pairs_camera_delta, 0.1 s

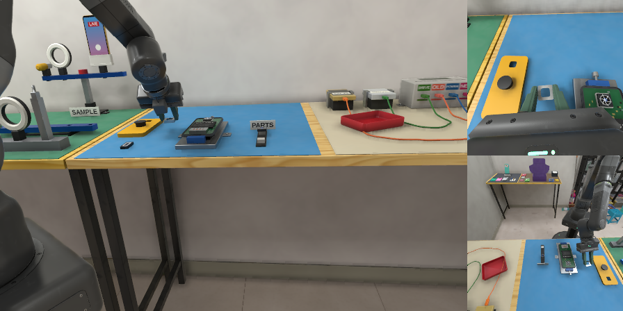R -187 -115 900, 4 44 90, 100 -6 -1, 30. Camera 1100, -6 -94 -35

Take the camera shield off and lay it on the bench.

position x=+1 y=+18 z=+7 rotation rx=+0.0 ry=-0.2 rz=+0.1 grip=-6
